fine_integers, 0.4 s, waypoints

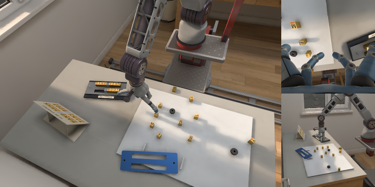R 808 -119 84, -4 -2 -100, -13 -99 3, 126, tips 18 -98 131, 18 104 128, -18 20 147, -18 -20 147. Camera 1184 109 758, -50 -29 -82, -39 92 -8
80759,-11902,8413,31115,-1966,-571,12610,1842,-9826,13057,1842,10355,12796,-1842,1967,14672,-1842,-1959,14708

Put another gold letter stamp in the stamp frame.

80903,-1560,8399,30666,5786,-453,12610,1842,-9826,13057,1842,10354,12857,-1842,1939,14675,-1842,-1969,14703
